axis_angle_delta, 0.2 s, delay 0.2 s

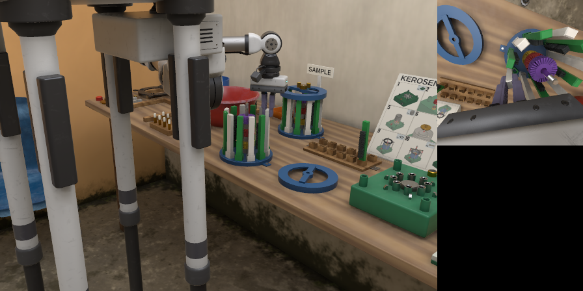R 624 136 165, 1 0 -100, -49 87 0, 11. Base. Camera -345 -803 558, 59 73 -35, 78 -63 0

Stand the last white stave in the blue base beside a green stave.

position: 0.0 0.0 -1.4; rotation: -0.80 0.59 0.09 0.6; gripper: 0.0
